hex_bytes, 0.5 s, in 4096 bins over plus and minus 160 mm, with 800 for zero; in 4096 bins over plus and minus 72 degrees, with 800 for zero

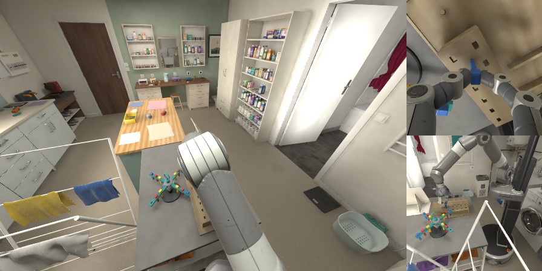R -23 739 534, 8 100 -2, 96 -8 -27, 7, tips 0 -15 175, 30 115 164, 0 15 177, -30 112 168. Base. Camera 1739, 0 58 81, 100 0 0

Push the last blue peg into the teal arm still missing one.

77F7925DA80580B828FFF8008008008007628618008008008007CB81D800800800
